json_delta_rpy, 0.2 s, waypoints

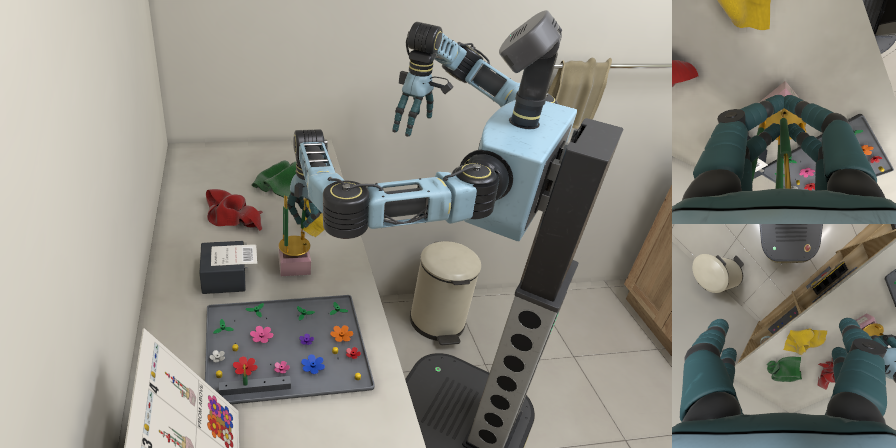R 345 -51 1189, 0 0 -100, 0 100 0, 112, tips 19 -66 131, 19 66 131, -19 66 131, -19 -66 131. L 488 234 974, 0 1 -100, -100 -1 0, 0, tips 19 5 130, 19 -6 130, -19 -10 130, -19 10 131. Base. Camera -180 1256 1855, 40 -70 -59, -85 -53 6

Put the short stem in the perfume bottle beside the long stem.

{"right": {"position": {"x": -0.5, "y": 0.2, "z": 0.2}, "rotation": {"roll": 0.0, "pitch": -0.1, "yaw": 0.0}}, "left": {"position": {"x": -0.8, "y": -0.6, "z": 0.0}, "rotation": {"roll": 0.0, "pitch": -0.1, "yaw": 0.2}, "grip": 0.01, "thumb": {"thumb_x": 0.0, "thumb_y": -7.8, "thumb_z": -3.9}, "index": {"index_x": 0.0, "index_y": 12.8, "index_z": -6.8}, "middle": {"middle_x": 0.0, "middle_y": 15.6, "middle_z": -7.6}, "ring": {"ring_x": 0.0, "ring_y": -16.0, "ring_z": -8.0}}, "base": {"forward": -0.1, "left": -0.5, "turn_left": 0.0}}
